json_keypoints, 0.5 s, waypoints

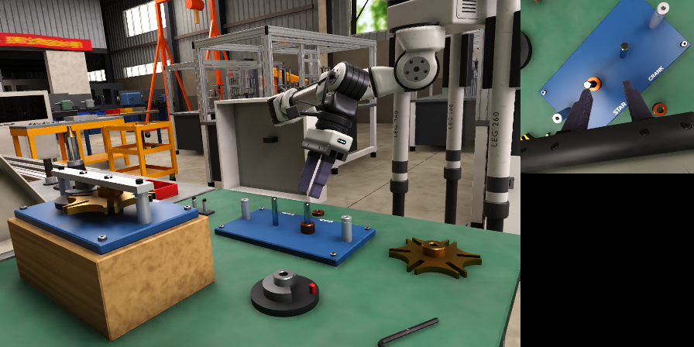R 659 95 893, 41 -8 -91, -19 -98 0, 46. Base. Camera 1079 691 1091, -45 -87 -22, -88 47 -7
{"arm": {"points": [610.2, 103.9, 1002.2, 665.4, 126.8, 893.0, 652.7, 62.3, 892.9]}, "base": [0.0, 0.0, 0.000]}

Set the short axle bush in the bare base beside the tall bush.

{"arm": {"points": [559.0, 56.9, 986.0, 614.9, 45.5, 875.4, 566.7, 0.9, 875.2]}, "base": [-0.3, 0.0, 0.000]}
